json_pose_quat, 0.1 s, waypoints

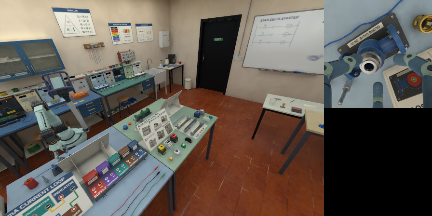R 418 151 995, 2 -1 -100, 50 87 0, 57, tips 0 -37 146, 32 18 146, -32 18 146. Base. Camera 1438 863 1894, -83 22 -52, 29 95 -7
{"arm": {"position": [0.418, 0.151, 0.995], "rotation": [0.012, 0.257, 0.966, -0.003], "gripper": 0.057, "thumb": [0.000, -0.037, 0.146], "index": [0.032, 0.018, 0.146], "middle": [-0.032, 0.018, 0.146]}, "base": [0.000, 0.000, 0.000]}

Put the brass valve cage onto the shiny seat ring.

{"arm": {"position": [0.378, 0.226, 0.995], "rotation": [0.011, 0.257, 0.966, -0.003], "gripper": 0.058, "thumb": [0.000, -0.036, 0.146]}}
